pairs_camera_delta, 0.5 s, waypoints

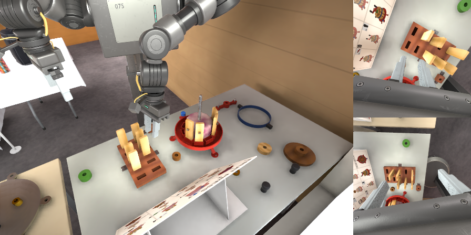R -354 -86 557, 3 76 65, -73 -43 53, 110. L -86 47 638, -10 83 55, -72 -44 54, 28. Base. Camera 669, -3 -76 -65

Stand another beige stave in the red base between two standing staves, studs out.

R: position x=+0 y=+0 z=+0 | L: position x=-77 y=+72 z=+40 rotation rx=-1.7 ry=+9.4 rz=+11.1 | base forward=+0 left=+0 turn_left=+0.0
